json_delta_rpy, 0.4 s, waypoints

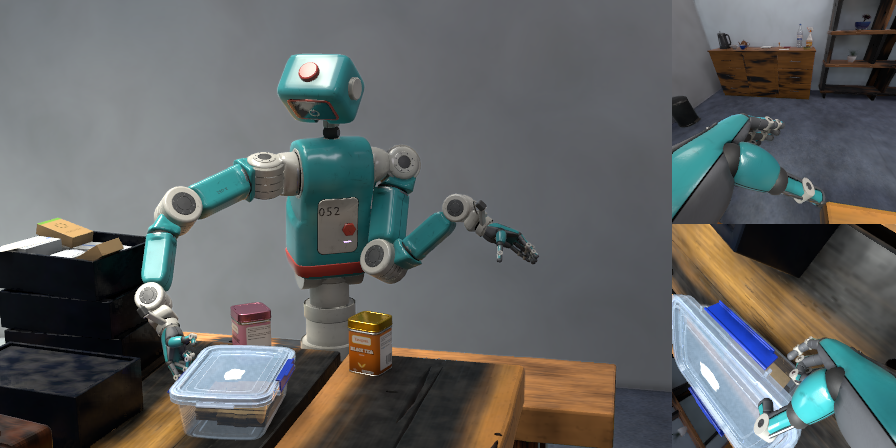R 396 -366 74, 82 57 -4, 14 -27 -95, 31, tips 10 3 72, 9 59 73, 4 29 49, -6 26 44, -14 26 39. L 355 293 197, 77 -3 -63, -2 -100 1, 63, tips 10 8 81, 14 -69 82, 3 -70 83, -8 -70 80, -19 -69 68. Camera 2145 -579 706, -94 26 -22, 27 96 -2

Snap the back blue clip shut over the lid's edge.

{"right": {"position": {"x": 10.1, "y": 5.7, "z": -4.3}, "rotation": {"roll": 0.4, "pitch": 0.4, "yaw": 0.0}, "thumb": {"thumb_x": -0.3, "thumb_y": 0.6, "thumb_z": 0.6}, "index": {"index_x": 0.0, "index_y": 0.1, "index_z": 0.0}, "middle": {"middle_x": 0.0, "middle_y": 0.0, "middle_z": 0.3}, "ring": {"ring_x": -0.9, "ring_y": 0.0, "ring_z": 0.2}, "little": {"little_x": 0.6, "little_y": -0.5, "little_z": -0.4}}, "left": {"position": {"x": 0.1, "y": 0.0, "z": 0.0}}}
